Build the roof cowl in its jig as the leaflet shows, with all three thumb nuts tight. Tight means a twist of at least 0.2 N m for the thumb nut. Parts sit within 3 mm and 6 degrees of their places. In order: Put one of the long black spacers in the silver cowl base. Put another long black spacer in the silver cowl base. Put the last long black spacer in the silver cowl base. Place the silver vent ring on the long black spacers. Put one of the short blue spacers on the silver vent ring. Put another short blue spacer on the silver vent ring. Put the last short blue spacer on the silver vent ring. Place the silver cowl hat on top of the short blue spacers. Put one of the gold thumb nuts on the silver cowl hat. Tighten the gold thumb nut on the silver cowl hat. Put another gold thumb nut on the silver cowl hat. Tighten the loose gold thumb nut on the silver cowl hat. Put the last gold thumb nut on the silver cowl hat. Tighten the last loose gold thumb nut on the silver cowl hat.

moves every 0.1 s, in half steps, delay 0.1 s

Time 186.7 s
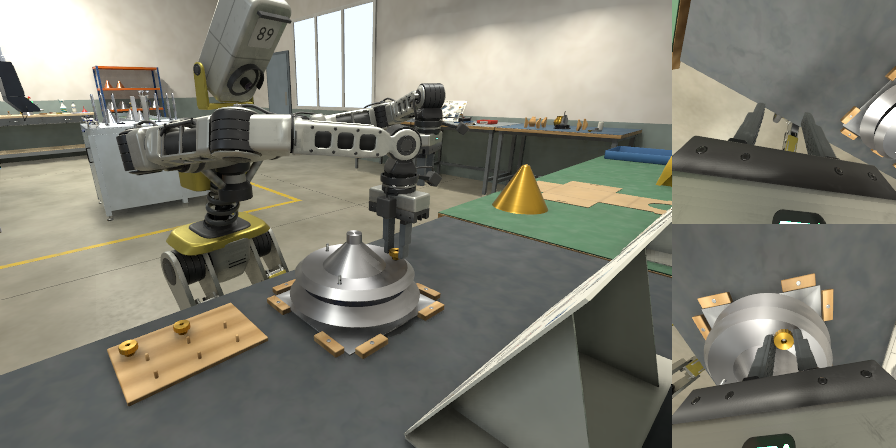C520 R525581421500600500559500419026e453521416 L555562495500600500449500414052e536523563

R500504498500526500500
hold
hold
R500506498500500500514
R500506498500500500507
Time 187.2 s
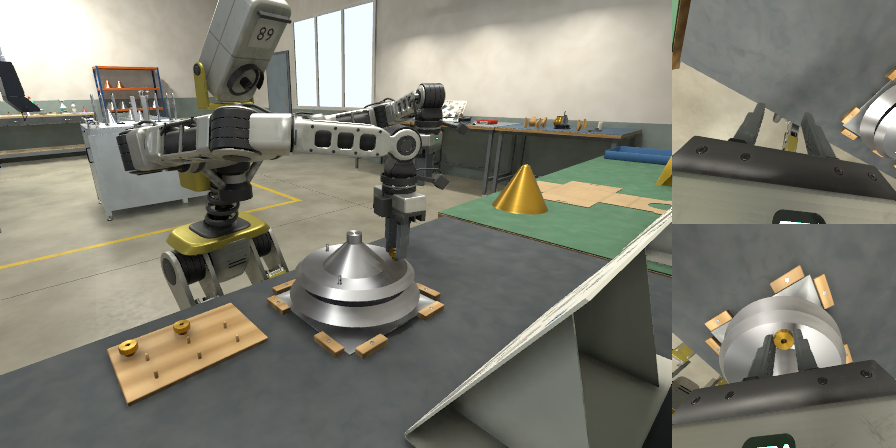C520 R525581421500600500542500409026e453520416 L555562495500600500449500414052e536523563

hold
hold
R500498502500492500500
R500498502500452500500
R500498500500406500500
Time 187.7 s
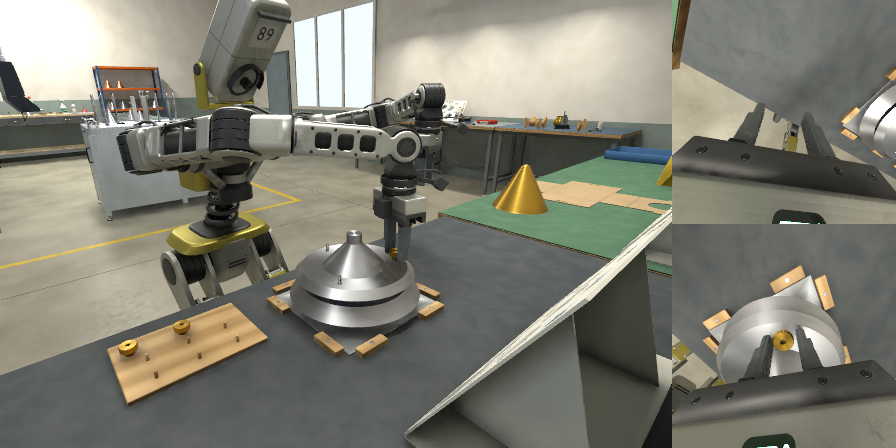C520 R525581421500600500548500412033e453521416 L555562495500600500449500414052e536523563

R500500500500384500500
R500500500500382500500
R500500500500382500500
R500500500500380500500
R500500500500380500500
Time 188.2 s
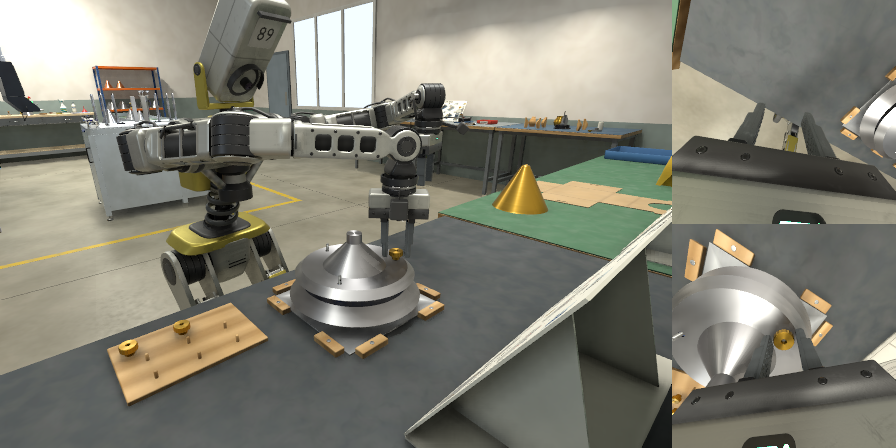C520 R525581421500600500600500499033e453522415 L555562495500600500449500414052e536523563

R500500500500380500500
R500500500500380500500
R500500500500382500500
R500500500500382500500
R500500500500380500500
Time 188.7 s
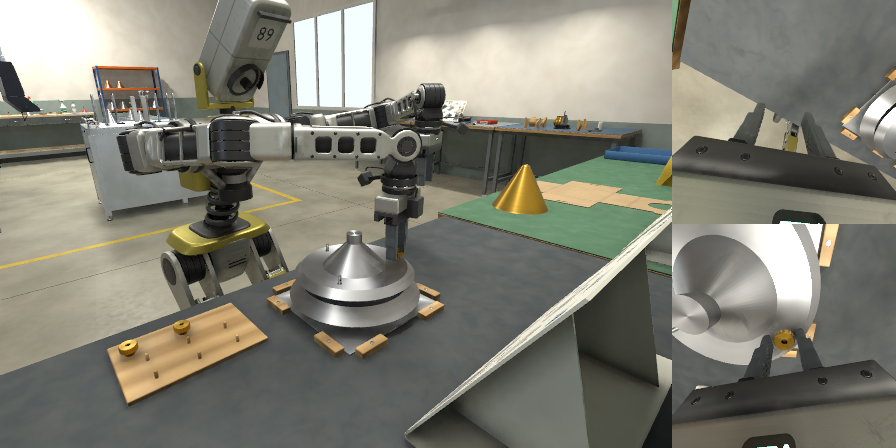C520 R525581421500600500544500590033e453524415 L555562495500600500449500414052e536523563

R500500500500380500500
R500500500500382500500
R502498500500382500500
R500498500500380500500
R500500500500380500500
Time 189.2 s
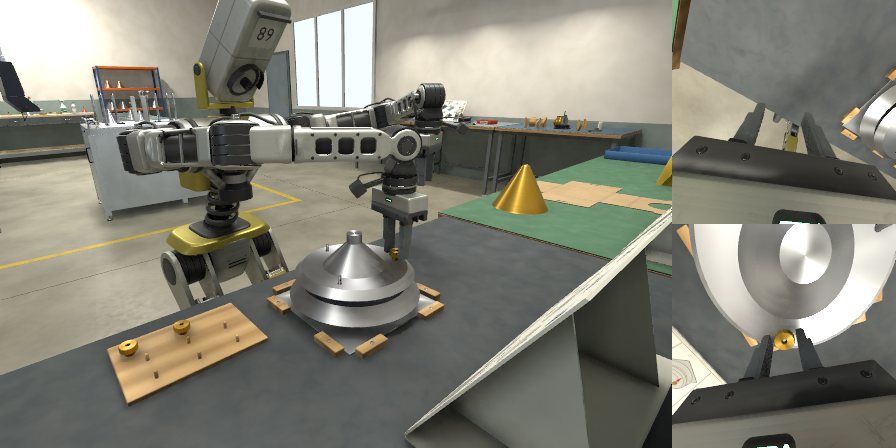C520 R525581421500600500430500572033e453525415 L555562495500600500449500414052e536523563

R500500500500380500500
R500500500500380500500
R500500500500382500500
R500500500500382500500
R500500500500380502500
